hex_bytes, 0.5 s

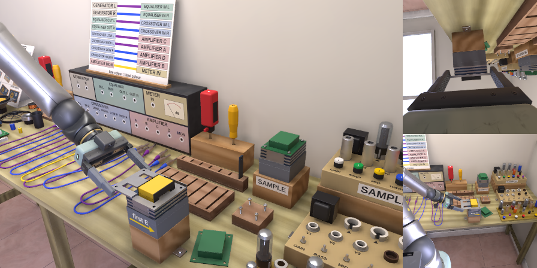R -173 403 655, 69 49 -53, 61 0 79, 95. Camera 539, -1 41 91, 100 3 0

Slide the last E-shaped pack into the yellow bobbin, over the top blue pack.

77E8038E080080080039B
